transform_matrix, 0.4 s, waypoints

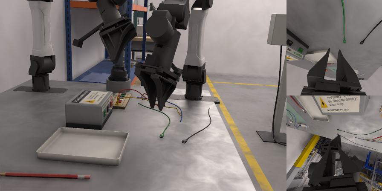R 313 22 1039, 56 43 -70, -82 18 -54, 20. L 396 156 932, 33 -24 -91, 57 82 -1, 24. Camera 1118 141 1168, -96 -3 -28, -5 100 4
right matrix: 0.105 -0.820 0.563 0.313 -0.882 0.185 0.433 0.022 -0.459 -0.542 -0.704 1.039; gripper: 0.020
left matrix: -0.750 0.573 0.332 0.396 0.520 0.820 -0.240 0.156 -0.409 -0.007 -0.912 0.932; gripper: 0.024

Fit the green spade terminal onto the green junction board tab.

right matrix: 0.121 -0.816 0.565 0.313 -0.886 0.168 0.432 0.022 -0.447 -0.553 -0.703 1.039
left matrix: -0.856 0.355 0.377 0.423 0.327 0.935 -0.137 0.172 -0.401 0.006 -0.916 0.916
